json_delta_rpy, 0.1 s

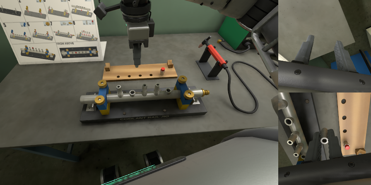R 408 -107 151, -1 0 -100, 99 -17 -1, 14. L 362 330 217, 8 6 -99, -57 82 0, 41. Base. Head -17 54. Camera 110 -22 385, 57 -18 -80, -30 -95 0

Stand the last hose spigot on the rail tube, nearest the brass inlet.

{"right": {"grip": 0.00}, "base": {"forward": 0.0, "left": 0.0, "turn_left": -2.9}}
